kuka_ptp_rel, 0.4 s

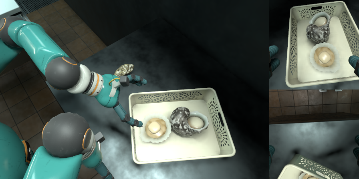R joints 36 146 25 108 -32 91 131, 370 -237 1043, 0 0 -100, 0 100 0, 126, tips 0 -75 146, 12 74 147, -12 74 147. L joints 151 31 -74 81 -99 70 -44, 559 -195 1078, 59 -44 -68, -67 -74 -10, 114, tips 0 66 145, 12 -65 147, -12 -65 146. Torso joints 295. Camera 411 -362 1563, 30 38 -88, 79 -62 0

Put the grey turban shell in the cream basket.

L: PTP_REL {A1 3.11, A2 5.59, A3 3.99, A4 5.20, A5 10.38, A6 10.12, A7 -0.77}
L: GRIP(113.9)
